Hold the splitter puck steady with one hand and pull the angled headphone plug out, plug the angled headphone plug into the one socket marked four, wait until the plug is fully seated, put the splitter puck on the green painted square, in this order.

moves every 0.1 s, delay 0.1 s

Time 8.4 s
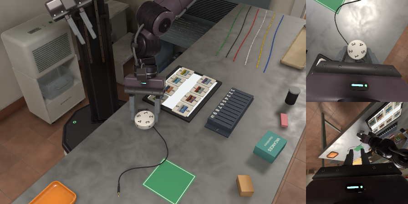C543 R455605422547578458588460525022e351533441 L490654398498590457402506517059e546566474

R512507490517538468500 L499468501499498501500
R511507491519536467500e497527492 L499462500500495502500e499483500
R511507492520535466500e495526494 L500460501500490502500
R511507492521533465500 L498461501500486503500
R511507492522531465500 L498464500500484503500
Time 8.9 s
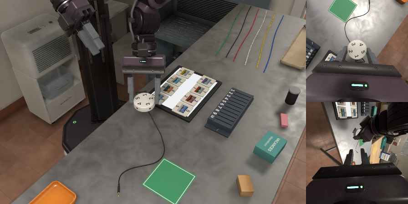C543 R462609416558562448540422452022e349548436 L490634398500590456400502503059e546558474

R510507493523529464500 L498469500501483502500e487482489
R510506494524528463500 L498474500501481501500e483476487
R509505495524526462500 L498479500500480500500e478471486
R509505496525524461500e490537506 L498482501500480499500e476469487
R508505498526522460500e492536507 L499485501500481499500e474471488
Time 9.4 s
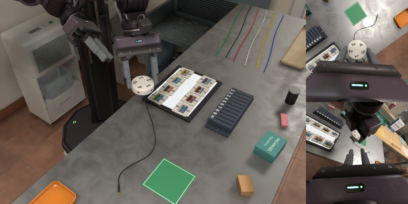C543 R467613412567545440457457420022e344569437 L489621397514590459405500468059e537544469

R508503499526520460500e495535508 L499488501500481499500e472474489
R507503500527518459500e499536508 L499492500499481499500e473479490
R507502501527516458500e503536508 L500494500498482498500e473483490
R506501502527513458500e505536510 L500495501498484498500e475486492
R506501502527511458500e506536511 L499497501498487499500e478488494
